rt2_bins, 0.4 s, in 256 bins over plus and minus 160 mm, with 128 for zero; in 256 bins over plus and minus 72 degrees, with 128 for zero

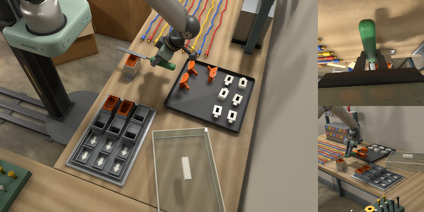R 515 7 65, -51 0 -86, 0 -100 0, 26. Base. Camera 774 -690 814, -19 54 -82, 94 35 2

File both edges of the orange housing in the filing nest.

0 129 126 129 128 125 128 210 128 128 128
